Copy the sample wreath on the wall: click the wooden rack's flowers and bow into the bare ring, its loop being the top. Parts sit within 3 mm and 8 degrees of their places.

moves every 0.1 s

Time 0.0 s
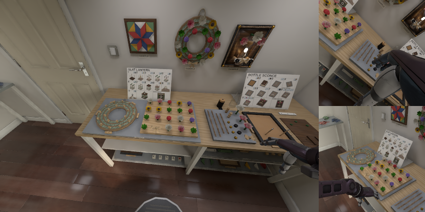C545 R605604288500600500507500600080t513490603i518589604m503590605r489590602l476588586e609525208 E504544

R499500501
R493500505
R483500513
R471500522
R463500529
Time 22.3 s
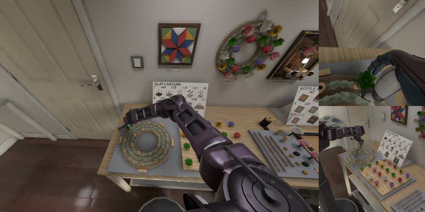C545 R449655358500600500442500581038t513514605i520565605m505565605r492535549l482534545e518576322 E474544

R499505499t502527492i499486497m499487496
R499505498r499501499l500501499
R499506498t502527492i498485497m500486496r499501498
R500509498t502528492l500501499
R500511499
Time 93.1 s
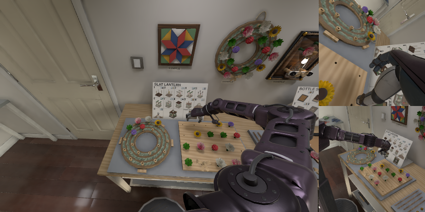C545 R559644359503599513404499528060t512502605i520576605m505576605r491534555l482533550e596565295 E474544

R518509467500490499500
R515514472500492499500
R510517481499495499500
R505517489499497500500
R501511495
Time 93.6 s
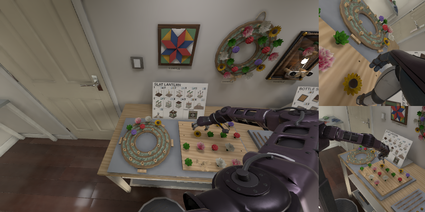C545 R566650348502599514401500517060t512502605i520576605m505576605r491534555l482533550e599563291 E474544

hold
hold
hold
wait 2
R498499500
R498499501
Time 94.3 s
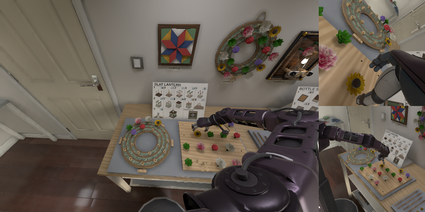C545 R566651347502599514401500516060t512502605i520576605m505576605r491534555l482533550e599564292 E474544

hold
hold
hold
R498513499
R498526499t500504500i500495500m501495500
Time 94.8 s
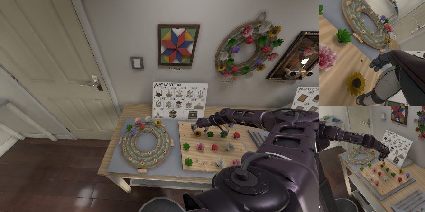C545 R565654348502599513401500516060t512503605i520575605m505576605r491534555l482533550e599565292 E474544

R499529499
R500520500t500504500m500495500
R500510500m500499500
Rt501507500i500497500m500497499r500500498l500500498
R499500499t500502500i500499500m500498500r500499500l500500501
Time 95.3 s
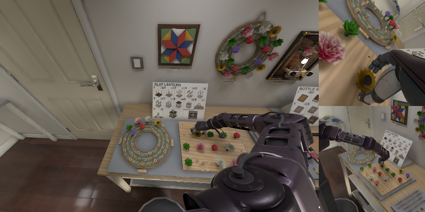C545 R566661348502599513401500516049t512508605i520570605m505570605r491534555l482533549e596571294 E474544

Rt500506500i500497500m500496500r500500499l500500499
Ri500496500m500497500r500500498l500500498
Rt500506500i500495500m500496500l501500498
Rt501506499m500496499r500500498l501500498
Rt501507499r500500498l501500498
Rr500500498
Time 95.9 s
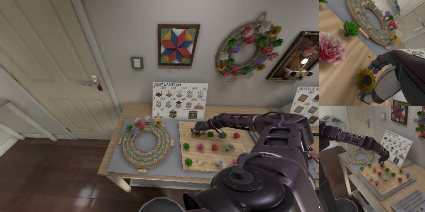C545 R566661348502599514401500516046t513509604i520569606m505568605r492534551l483533546e596571294 E474544

Rr500500498
hold
R499493500r500501498l500501499
R499482500
R499470500
R499461499
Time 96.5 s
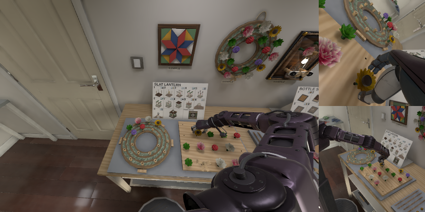C545 R566655348502599514401500516046t513509604i520569606m505568605r492535549l482534545e598567293 E474544

R495457498
R490458497
R479464496
R469474494
R458484491
